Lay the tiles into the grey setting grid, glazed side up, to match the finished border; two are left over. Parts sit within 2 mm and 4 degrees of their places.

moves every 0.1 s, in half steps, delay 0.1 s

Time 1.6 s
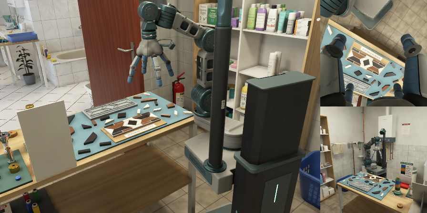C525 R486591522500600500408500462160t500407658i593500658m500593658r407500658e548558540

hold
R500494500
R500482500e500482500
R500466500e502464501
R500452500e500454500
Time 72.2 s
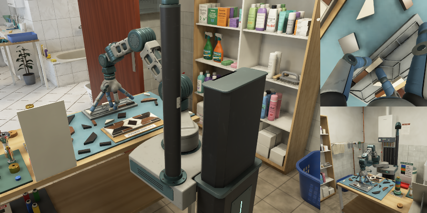C525 R429653589500600500441500581021t500480658i622500640m500520657r377500639e477557546

R539476493500490500500i501500499
R561488490500484500500
R585496484500476500500
R604498481500470500500
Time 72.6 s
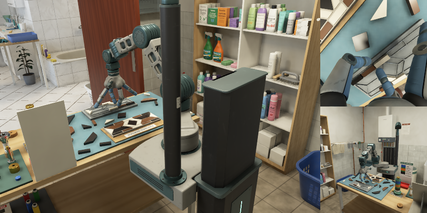C525 R436649587500600500436500576022t500479658i624500638m500521657r376500639e485552543

R614500481500468500500
R617500480498466499500
R618500479498466499500
R618500479498468499500
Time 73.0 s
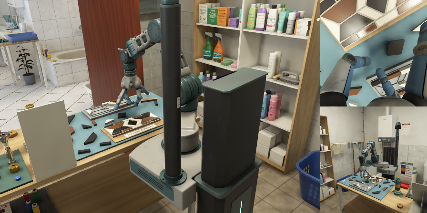C525 R460649584500600501420499559022t500479658i624500638m500521657r376500639e502546538

R618500479498468499500
R617498480498468499500
R617500480498468499500
R617500480498466499500
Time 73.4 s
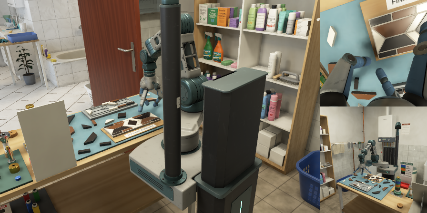C525 R485649580500600500408499538022t500479658i624500638m500521657r376500639e519542531

R607508481498468499500
R593520483501474498500e548502480
R571530487501480498500
R549532490498486499500
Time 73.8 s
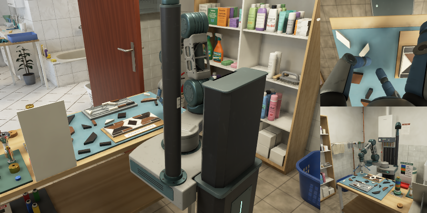C525 R507651576499600500401499517022t500479658i624500638m500521657r376500639e531541524

R525526496
hold
R503502500501500498500
hold
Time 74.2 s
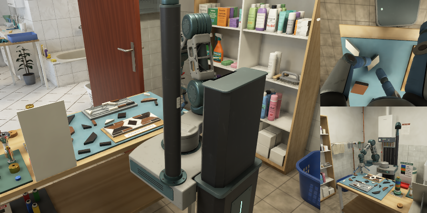C525 R514656575500600499401500510022t500479658i624500638m500521657r376500639e534542526

hold
R500510500
R500518500t500501500m500499500
R499518502t500502499i497500502m500497499r501500501
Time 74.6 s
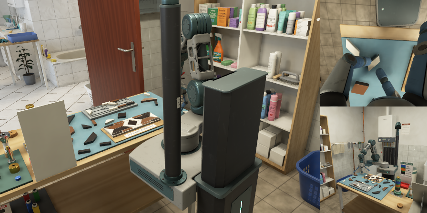C525 R514656575500600500400500510022t500479658i624500638m500521657r376500639e533542526

R500514500t500505500i501500500m500495500r500500499
R500508500
Rt500504500m500496500r499500499
Rt500505500m500495500
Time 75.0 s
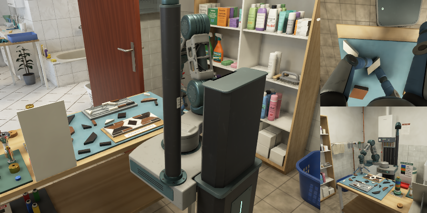C525 R514659575500600500401500510015t500483657i624500638m500517657r377500639e532543528

Rt500502499i499500501m500497499
Ri497500502m500497498r504500503
Ri497500503r506500505
R500498500i496500504
